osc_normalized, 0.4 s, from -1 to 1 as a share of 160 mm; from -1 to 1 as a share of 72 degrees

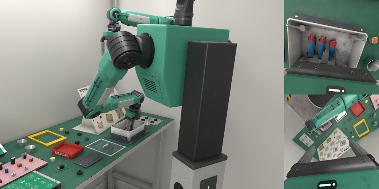R 548 73 498, 0 0 -100, 0 100 0, 110. L 526 -48 40, 15 9 -98, 50 -87 0, 17. Base. Camera -769 688 635, 82 -51 -24, -52 -85 6

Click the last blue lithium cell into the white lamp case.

[0.000, 0.000, 0.000, 0.000, 0.000, 0.000, -1.00, 0.013, 0.008, -0.043, -0.064, 0.105, 0.000, 1.00, 0.000, 0.000, 0.000]
